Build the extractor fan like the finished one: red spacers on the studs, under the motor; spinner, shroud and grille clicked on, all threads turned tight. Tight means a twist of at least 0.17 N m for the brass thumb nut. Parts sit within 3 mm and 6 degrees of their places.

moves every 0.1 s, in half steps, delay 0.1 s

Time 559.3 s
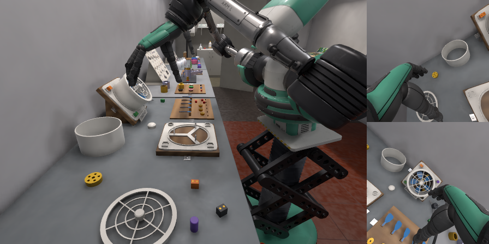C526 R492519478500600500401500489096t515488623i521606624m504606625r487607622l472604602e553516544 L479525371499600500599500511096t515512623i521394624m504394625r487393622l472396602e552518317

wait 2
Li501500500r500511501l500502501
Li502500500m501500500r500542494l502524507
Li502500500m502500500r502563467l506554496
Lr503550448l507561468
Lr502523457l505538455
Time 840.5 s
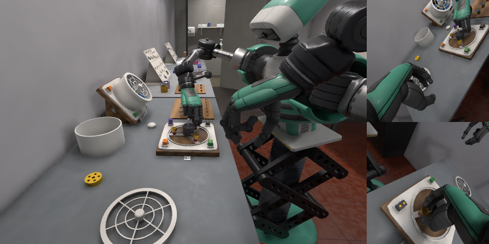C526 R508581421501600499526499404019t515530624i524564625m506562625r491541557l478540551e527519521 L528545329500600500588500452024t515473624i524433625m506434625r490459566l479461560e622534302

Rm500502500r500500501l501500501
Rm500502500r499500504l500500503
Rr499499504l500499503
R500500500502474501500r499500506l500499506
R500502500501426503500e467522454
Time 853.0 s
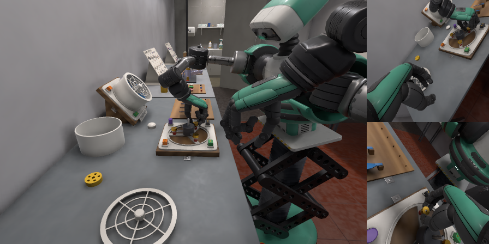C526 R508582421500600500590500544014t516533623i523562625m506561624r490541563l479539557e513526485 L528546329500600500588500452024t515473624i524433625m506434625r490459566l479461560e622534302

R501498503500572500500t501524491i498487496m500490496r500500497l501501498e504502549
R501498503500610500500t501520493i499489497m500491497r500500497l501501498
R501498503500624500500t501515495i499492498m500493498l500500498e516500597
R502498501501626498500t502517494i499492497m500492497r500501497l500500498e526494606
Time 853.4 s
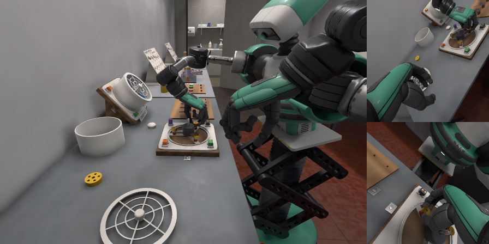C526 R508582422500600500600500493013t515533623i524561625m506562624r491540559l479540554e514526492 L528545329500600500588500452024t515473624i524433625m506434625r490459566l479461560e622534302

R503498499499626497500t503519493i498492497m500491496l500501498e538484608
R501498498498624499500t503521493i498490497m500489496
R501498498500624500500r499501499l500501499e552468590
R501498498498598499500t503522492i498489497
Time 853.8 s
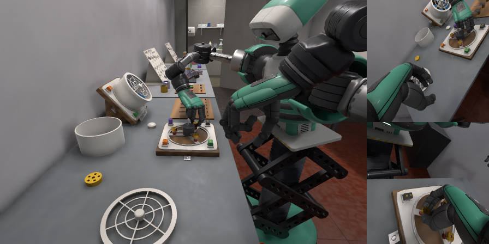C526 R508582422500600501557501418013t514533624i523561625m506561624r491541557l479541552e521523513 L528545329500600500588500452024t515473624i524433625m506434625r490459566l479461560e622534302

R501498498496550498500t503521493i499490497m500490496r499501499l500501499
R499498497498514499500t503518494i499492498m500492497r500501499
Rt504515495i499495498m500494497
Rt504512496i498496498m500495498
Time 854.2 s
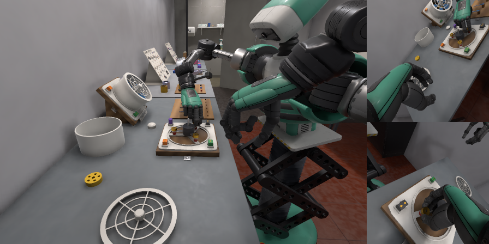C526 R508582422500600500526499403013t514533624i524560625m506561625r490542556l478542551e527520522 L528545329500600500588500452024t515473624i524433625m506434625r490459566l479461560e622534302

Rt501506498i499498499m500498499
Rt499500500i500499500m500499500
R501498498500500500500t499500500i501500500m500501500
Rt499500500i500501500m500502500
Rt500499500i500502500m500502500
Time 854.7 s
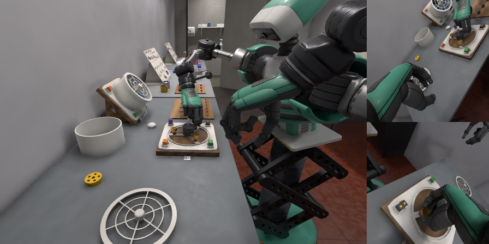C526 R508582421500600500526499403017t514530624i524561625m506562625r490542556l478542551e527520521 L528545329500600500588500452024t515473624i524433625m506434625r490459566l479461560e622534302

Rt500499500i500503500m500503500
Rt500498499i500503500m500502500
hold
hold
Ri500501500r500499504l500499503
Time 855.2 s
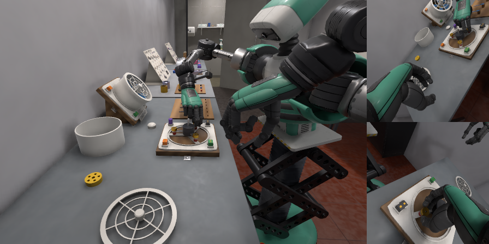C526 R508582421500600500526499403022t514528624i524565625m506565625r490542556l478542551e527520521 L528545329500600500588500452024t515473624i524433625m506434625r490459566l479461560e622534302

R500502500500474500500t501500501m500501500
R498502499502426501500r500497504l501498506e467522454
R498500499502390501500r500499505
R499500497500376500500l500500503e451526404
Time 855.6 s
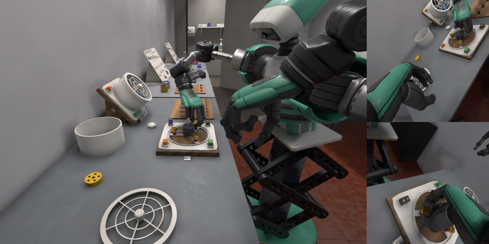C526 R508582422500600500556500417023t514527624i524566625m506566625r490540561l479540556e524522518 L528545329500600500588500452024t515473624i524433625m506434625r490459566l479461560e622534302

R501502498500374500500r500501503l500500502e457516394
R501500498500374500500r500500502l500500502
R503498499500374500500t501505500i499496500m500496500r500500502l500499502e478498391
R503500499502374501500r500500502
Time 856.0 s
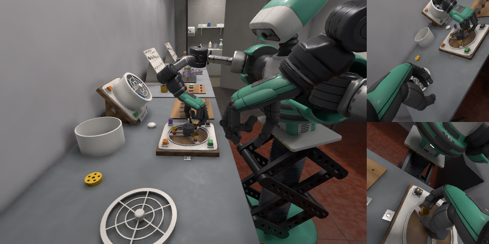C526 R508582421500600499600499492023t515528624i524566625m506566625r490540565l479540559e515526498 L528545329500600500588500452024t515473624i524433625m506434625r490459566l479461560e622534302

R500500500501402503500t500502500i500498500m500498500
R500502500502450501500t500508498i500497499m500498499r500500499
R499500502502512501500t501519494i499492498m499493497r500500497l501500497e500496504
R499500502502572501500t502523492i498490497m499491496
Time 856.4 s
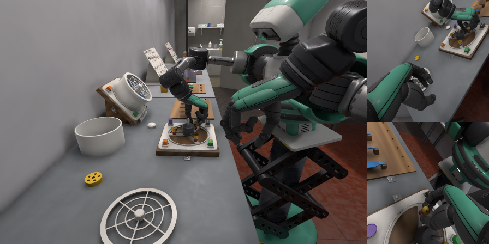C526 R508582421501600500589500545016t516531624i524562625m506562625r490540565l478539559e513526484 L528545329500600500588500452024t515473624i524433625m506434625r490459566l479461560e622534302

R501498503500610500500t502518493i498492497m500493497r500500497e509496579
R501498503500624500500t503518493i498491497r500500497l501501497
R502498501500626500500t504518493e527496608
R502498501498626499500t504520493m500493497r500500497l500500498e538486608
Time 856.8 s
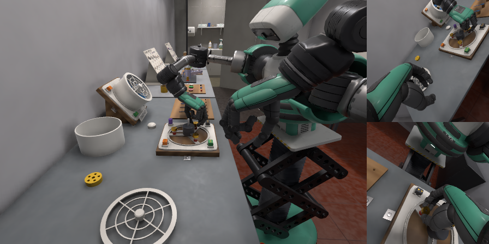C526 R508582421500600501596501471013t514533624i523561625m506561624r490540561l479540555e515526497 L528545329500600500588500452024t515473624i524433625m506434625r490459566l479461560e622534302

R500496500498626499500t502510497i499495498m500496498r500500499
R500496500498626499500t499500500i500501500m499500500r500500501l500500501e553468593
R501498498498600499500t500499500m500501500l500500502
R499496497498550499500t500499500i500502500m500502500
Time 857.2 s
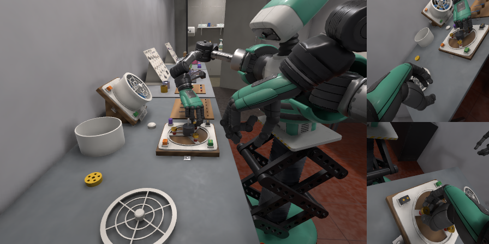C526 R508582422500600500538501408016t513532624i524562625m506562624r491540561l479540555e524522517 L528545329500600500588500452024t515473624i524433625m506434625r490459566l479461560e622534302

R499498497498488499500t501499500i500502500m500502500r500500501
R500502500500428500500e468528457
R500502500500390500500
R501500498500376500500t500500499e451524404
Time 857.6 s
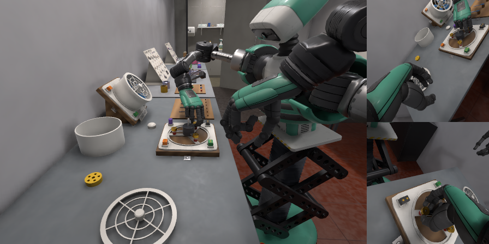C526 R508582422500600500556500417019t514530624i524564625m506564624r491540562l479539556e524522518 L528545329500600500588500452024t515473624i524433625m506434625r490459566l479461560e622534302

R503502497500372500500
R502500496500372500500e467504387
R501500498502372501500t501502501i500496500m501497501r499500504l500500504
R502498501502374501500t501505500i500498500m500499500l500500503e487494400
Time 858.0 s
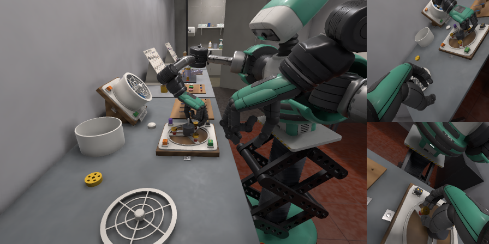C526 R508582421500600499600500491019t514530623i524565625m506564624r491540562l479539556e515526498 L528545329500600500588500452024t515473624i524433625m506434625r490459566l479461560e622534302

R502500501502400501500t502514496i499494498m500495498r500501500l500501500
R500498500502448501500t503523491i498490496m499491495r500500497l500500497
R500500500502510501500t502524490i498489496m500490495r500500497l501500497
R501498503501572498500t501523491i498488496m500489496r500500497l501501498e503500546
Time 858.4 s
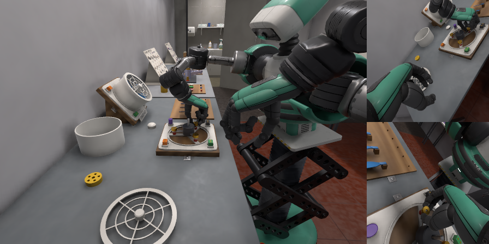C526 R508582421500600500590500545013t516534623i523562624m506561624r490540563l479540557e513526484 L528546329500600500588500452024t515473624i524433625m506434625r490459566l479461560e622534302

R503498503501610498500m500490496r500500497l501501498
R502498501501622498500l500500498e518496598
R502496501500624500500r500501497l500500498
R503496499500626500500l500500498e538486608
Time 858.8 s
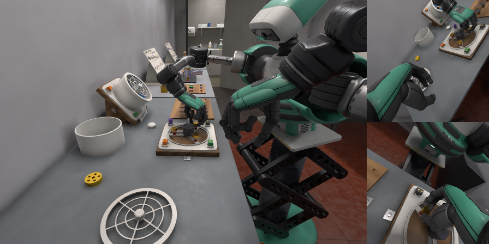C526 R508582422500600501596500471012t515534623i524561624m506561624r490540560l479540554e515526497 L528545329500600500588500452024t515473624i524433625m506434625r490459566l479461560e622534302

R501498498498626499500t501512496i499495498m500495498r500500499l500500499
R501498498498626499500t501500500i500501500m500499500r500499501l500500501e552466590
R499496497498598499500t500499500m500501500
R499496497498550499500t500499500i500502500m500502500
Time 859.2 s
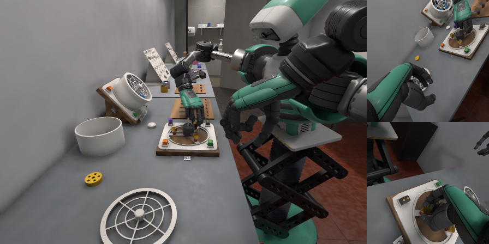C526 R508582422500600501538501407015t514532624i524562624m506562624r490540559l479540553e524522518 L528545329500600500588500452024t515473624i524433625m506434625r490459566l479461560e622534302

R497498497498488499500t500499500r500500501
R498502499500428500500e468526457
R501502498500390500500t500501499
R501500498500374500500e451528404
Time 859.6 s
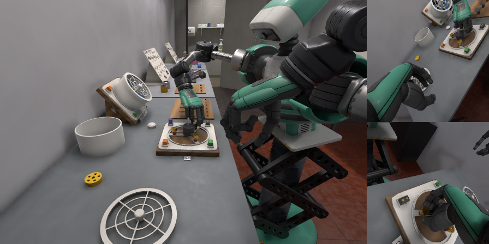C526 R508582422500600500556500417019t515530624i524564624m506563624r490540560l478540554e524522518 L528545329500600500588500452024t515473624i524433625m506434625r490459566l479461560e622534302

R503500499500372500500i500499500e457516394
R502500496500372500500
R503500499500374500500t500501501i500503501m500498501r500500506l500499506e477502393
R503500499502374501500t501503500i499500500m500499500l500499505
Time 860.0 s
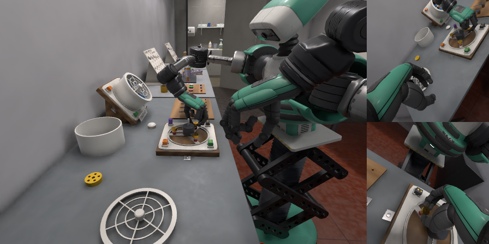C526 R508582421500600499600500492018t515530623i524564625m506563624r490540560l479540554e515526498 L528545329500600500588500452024t515473624i524433625m506434625r490459566l479461560e622535302

R502500501502400501500t502514496i499495498m500495498r500501502l500499502e494490424
R501500498502448501500t503523491i499488496m499491495r500500497l501500497
R499498502502510501500t502524491i499489497m499491496l501501497
R501498503500570500500i498488497m500490496r500500497l501501498
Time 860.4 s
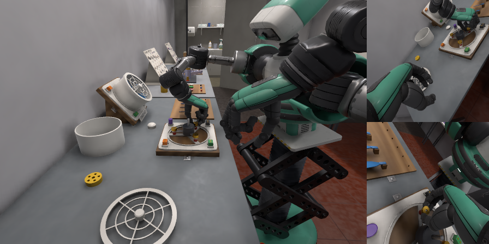C526 R508582421500600500590500544013t516534623i524563624m506560623r491540563l479539557e513525483 L528545329500600500588500452024t515473624i524433625m506434625r490459566l479461560e622534302

R501498503501610498500r500500497l500500498e508506581
R502498501501624498500t502523490i498488496l500500498e518494598
R502498501501626498500r500500497l500500498
R502498501500626500500l500501498e537490610
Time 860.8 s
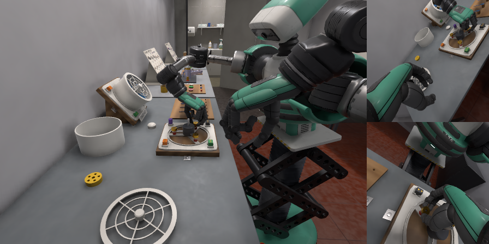C526 R508582421500600501596500471012t515534623i524562625m506560624r491540560l479540554e515526497 L528545329500600500588500452024t515473624i524433625m506434625r490459566l479461560e622534302

R502498501498626499500e545482605
R503498499498626499500t503522491i498489496r499501498l500501498
R501496498498600499500e544468566
R502496496496552498500
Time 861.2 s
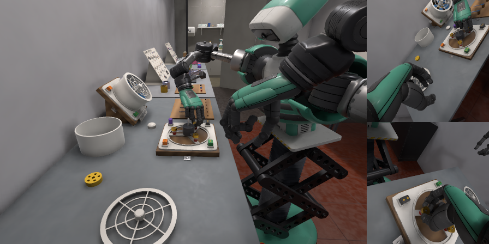C526 R508582422500600501538501408012t515534623i524561624m507560624r490541557l478541552e524522518 L528545329500600500588500452024t515473624i524433625m506434625r490459566l479461560e622535302

Rt503522492i498490497m499491497r500502499
Rt503521492i498491497m499492497
hold
Rt501511497i499496499m500497499
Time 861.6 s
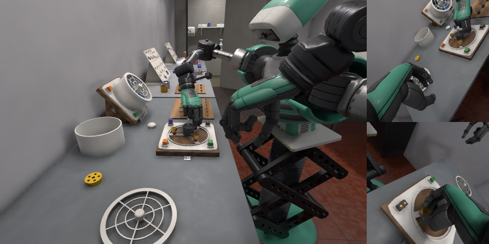C526 R508582422501600499526499403012t515533623i524561624m506559624r490542556l478541551e527520522 L528545329500600500588500452024t515473624i524433625m506434625r490459566l479461560e622535302

Rt500501500i501500500m501500500r500499500
Rt500499500i500501500m501501500
R501498498i500502500m500502500
Rt500500499i500503500m500503500
Rt500500499i500502500
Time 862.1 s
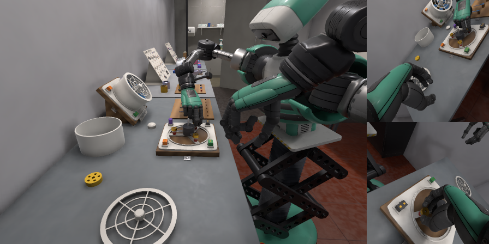C526 R508582421501600499526499403017t515530624i524562625m506561624r490542556l478541551e527520522 L528545329500600500588500452024t515473624i524433625m506434625r490459566l479461560e622535302

Ri500500499
Ri500499500
R500500500502474501500
R500502500502426501500t500501500e467522454
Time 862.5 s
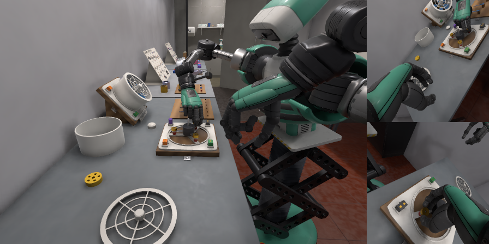C526 R508582421500600499527499404019t515529623i524563624m506563624r490542556l478541551e527520521 L528545329500600500588500452024t515473624i524433625m506434625r490459566l479461560e622535302

R498502499502390501500
R499500497500376500500e453522405
R501500498500374500500
R503500499500374500500e467510391
